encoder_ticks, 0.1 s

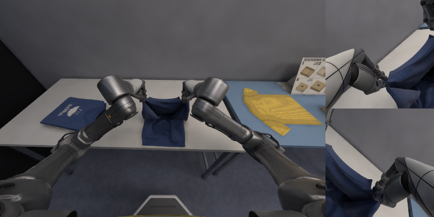R joints 39 34 -38 136 15 -99 53, 588 -114 254, 28 5 -96, 94 19 29, 0, tips 16 37 134, 24 50 134, 9 54 136, -11 51 131. L joints 38 29 -36 136 15 -101 48, 584 105 262, 28 -6 -96, -93 22 -28, 0, tips 18 -45 134, 27 -55 136, 5 -48 134, -11 -51 131. Torso joints 746. Base. Head 0 46. Camera 137 0 645, 69 0 -72, 0 -100 0
2487,2430,1613,3596,2222,926,2650,0,16,37,134,24,50,134,9,54,136,-11,51,131,2484,2381,1644,3598,2219,896,2600,0,18,-45,134,27,-55,136,5,-48,134,-11,-51,131,746,0,0,2048,2049,2572

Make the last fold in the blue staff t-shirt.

2458,2434,1586,3611,2210,921,2663,0,19,65,122,20,36,127,5,43,131,-11,51,131,2446,2380,1619,3615,2199,892,2606,0,21,-72,121,20,-36,127,5,-43,131,-11,-52,131,745,0,0,2048,2050,2572
